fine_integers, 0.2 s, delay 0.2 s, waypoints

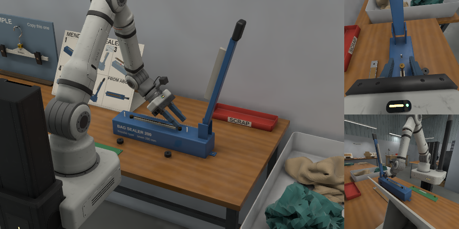R 464 -180 908, -3 -78 -62, -100 3 1, 40. Base. Camera -928 -828 1803, 78 38 -49, 43 -90 -1
46385,-18032,90780,16595,-17011,7869,4034,0,0,0

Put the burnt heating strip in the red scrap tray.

46531,-18153,88717,16585,-16953,7851,3034,12,-14,-11
